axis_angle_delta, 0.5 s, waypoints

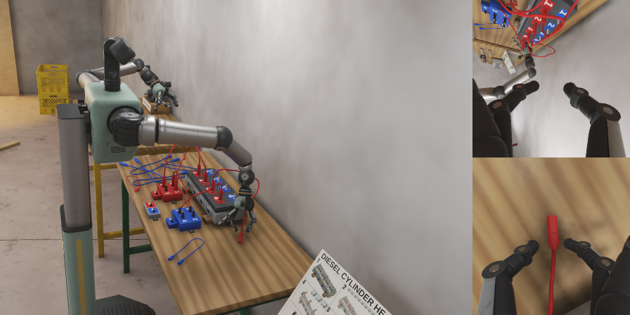R 561 -277 52, -18 -39 -90, -88 48 -3, 35, tips 0 -27 145, 23 103 129, 0 26 146, -23 103 129. L 432 425 433, 42 -73 -54, 87 50 0, 34, tips 0 27 145, 23 -103 129, 0 -25 147, -23 -103 129. Base. Camera -190 -1624 1026, 42 82 -38, 90 -42 9

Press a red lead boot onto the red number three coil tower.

right position: -1.0 -0.7 -0.9; rotation: 0.88 -0.47 0.00 15.9; gripper: 3.5; thumb: 0.0 0.1 0.0; index: 0.0 0.0 0.0; middle: 0.0 0.0 0.0; ring: 0.0 0.0 0.0
left position: -0.1 -0.2 0.1; rotation: 0.95 -0.32 -0.03 0.1; gripper: 3.4; thumb: 0.0 0.0 0.0; index: 0.0 0.0 0.0; middle: 0.0 0.0 0.0; ring: 0.0 0.0 0.0
base: 0.0 0.0 0.0
